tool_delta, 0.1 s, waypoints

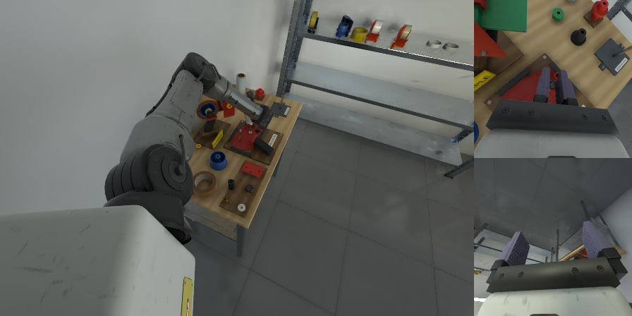R 447 365 -206, 6 99 10, -97 8 -23, 94. L 71 659 728, -19 63 75, 97 0 25, 15. Base. Head 86 54. Camera 788, 0 81 58, 100 0 0

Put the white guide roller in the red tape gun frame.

R500500500 L494500505500500500486 B500500500 E497500
